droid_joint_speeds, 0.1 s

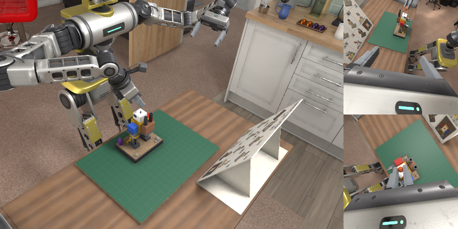R joints 107 67 -100 125 -75 59 -12, 396 -156 1038, 21 50 -84, 92 -40 0, 13. L joints 44 64 -10 101 -54 99 -48, 384 271 1142, 3 -80 -59, -100 -4 0, 110. Torso joints 416. Base. Camera 920 -766 1666, -41 65 -64, 79 60 10

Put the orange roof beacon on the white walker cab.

[-0.05, 0.00, -0.02, 0.01, -0.06, -0.05, 0.01, 1.00, 0.00, 0.00, 0.00, 0.00, 0.00, 0.00, 0.00, 0.00, 0.000, 0.000, 0.000, 0.00]
